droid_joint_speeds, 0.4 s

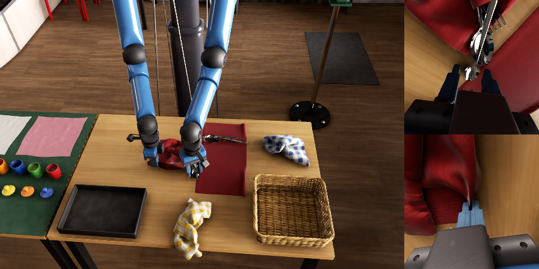R joints -19 24 50 0 -75 -72, 537 -62 14, 1 0 -100, 100 0 1, 4. L joints -12 30 44 0 -75 -140, 578 109 31, 0 0 -100, -47 88 0, 41. Torso joints 786. Base. Camera 1457 268 1156, -69 -9 -72, -10 99 -3

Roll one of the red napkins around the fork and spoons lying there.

[-0.01, -0.02, 0.04, 0.00, -0.01, 0.01, 0.96, 0.00, 0.00, 0.00, 0.00, 0.00, 0.00, 0.57, 0.000, 0.000, 0.000, 0.000]
